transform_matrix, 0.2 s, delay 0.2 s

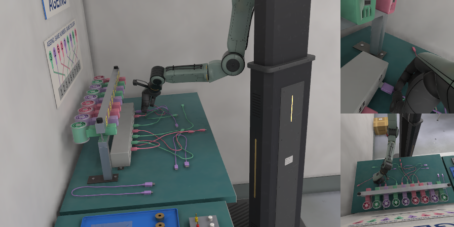R 486 313 19, 11 28 -95, 89 -46 -3, 0, tips 22 46 129, 25 63 131, 8 54 77, -13 51 68. Base. Camera -1086 1090 713, 80 -47 -38, -53 -84 -7
matrix: 0.447 0.888 0.110 0.486 0.843 -0.459 0.280 0.313 0.299 -0.032 -0.954 0.019; gripper: 0.000; thumb: 0.022 0.046 0.129; index: 0.025 0.063 0.131; middle: 0.008 0.054 0.077; ring: -0.013 0.051 0.068
base: 0.000 0.000 0.000

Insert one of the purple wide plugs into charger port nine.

matrix: 0.446 0.888 0.111 0.492 0.843 -0.459 0.282 0.324 0.301 -0.032 -0.953 0.020; thumb: 0.023 0.051 0.126; index: 0.026 0.058 0.128; ring: -0.014 0.051 0.068
base: 0.000 0.000 -0.001
